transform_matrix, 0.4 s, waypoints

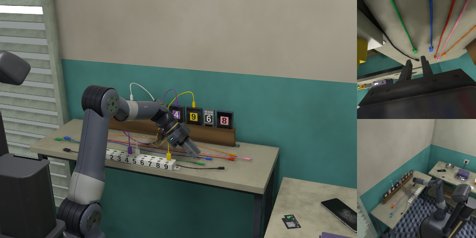R 508 -240 897, -1 -70 -71, 100 0 -1, 26. Base. Camera -868 -686 1639, 87 32 -38, 34 -94 -2
matrix: -0.005 1.000 -0.008 0.508 0.709 -0.002 -0.705 -0.240 -0.705 -0.009 -0.709 0.897; gripper: 0.026
base: 0.000 0.000 0.000

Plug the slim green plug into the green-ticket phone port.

matrix: -0.023 1.000 0.008 0.508 0.709 0.022 -0.705 -0.254 -0.705 -0.011 -0.709 0.870; gripper: 0.018
